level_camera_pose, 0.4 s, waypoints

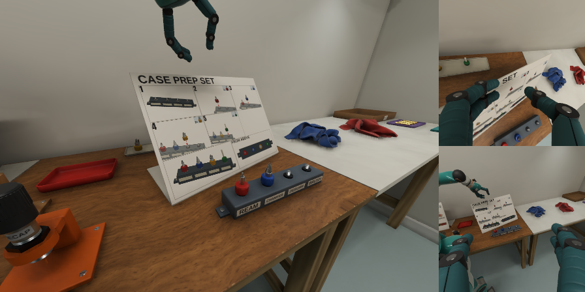R 298 -192 -126, -19 35 92, 98 4 19, 126, tips 0 -75 146, 12 74 147, -12 74 147. L -53 -86 423, 23 74 64, 94 -35 6, 41, tips 0 30 145, 12 -29 146, -12 -29 147. Head 41 22. Camera 238, 0 38 92, 100 0 0
R575452218481535592598504519126t500500500i500500500m500500500 L487478356523574564594465506041t500500500i500500500m500500500 E500500

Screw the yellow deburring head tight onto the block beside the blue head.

R574452219481535592598504519126 L463482370508578562560447560041t500499500m500499499
